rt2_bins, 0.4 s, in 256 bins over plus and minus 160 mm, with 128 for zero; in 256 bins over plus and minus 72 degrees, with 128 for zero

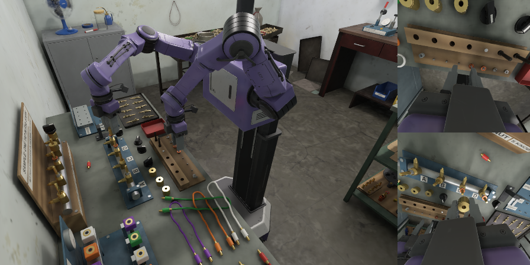R 581 -57 1017, 0 -1 -100, 52 -85 0, 27. L 360 46 922, 0 1 -100, 1 -100 -1, 30. Base. Camera 634 740 1548, -37 -70 -61, -88 48 -1

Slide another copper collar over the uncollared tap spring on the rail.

0 129 130 127 128 128 128 255 124 119 118 128 128 128 173 128 128 128
